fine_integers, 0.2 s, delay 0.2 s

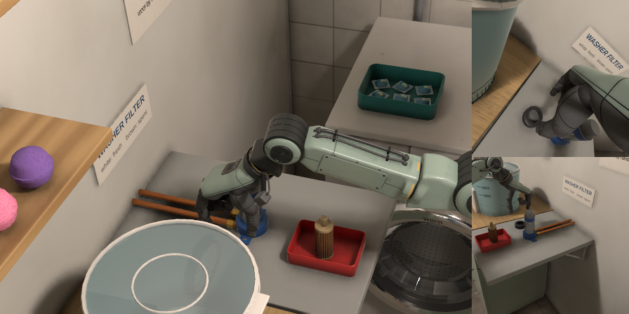R 682 93 109, -1 -1 -100, 100 -1 -1, 47, tips 19 10 149, 19 101 150, 8 52 89, -13 48 79. Base. Camera 191 1058 1198, 33 -69 -65, -93 -37 -8
68226,9339,10877,-22291,-22119,159,4730,1935,1045,14876,1922,10143,15043,773,5228,8926,-1329,4833,7946,0,0,0

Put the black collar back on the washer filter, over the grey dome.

68121,9225,5507,-22290,-22134,44,4733,1924,1083,14878,1923,10164,15043,753,5207,8907,-1330,4811,7942,16,0,0
